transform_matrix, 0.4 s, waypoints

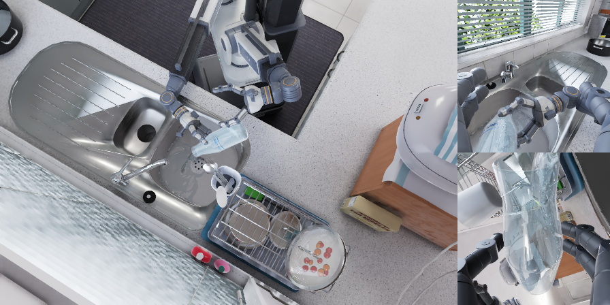R 304 579 277, -47 88 5, -41 -17 -90, 62, tips 0 -41 145, 12 36 147, -12 40 146. L 239 525 474, 97 -8 -21, -8 -100 0, 109, tips 0 64 146, 12 -62 147, -12 -62 147. Camera 321 920 1545, -6 -21 -98, -96 26 0
right matrix: 0.779 -0.410 -0.475 0.304 0.448 -0.166 0.878 0.579 -0.439 -0.897 0.055 0.277; gripper: 0.062; thumb: 0.000 -0.041 0.145; index: 0.012 0.036 0.147; middle: -0.012 0.040 0.146
left matrix: 0.208 -0.082 0.975 0.239 -0.012 -0.997 -0.081 0.525 0.978 0.005 -0.208 0.474; gripper: 0.109; thumb: 0.000 0.064 0.146; index: 0.012 -0.062 0.147; middle: -0.012 -0.062 0.147

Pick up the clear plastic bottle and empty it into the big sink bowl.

right matrix: 0.660 -0.626 -0.416 0.304 0.350 -0.234 0.907 0.579 -0.665 -0.744 0.064 0.279; gripper: 0.048; thumb: 0.000 -0.018 0.141; index: 0.012 0.017 0.143; middle: -0.012 0.022 0.144
left thumb: 0.000 0.064 0.145; index: 0.012 -0.063 0.146; middle: -0.012 -0.063 0.146
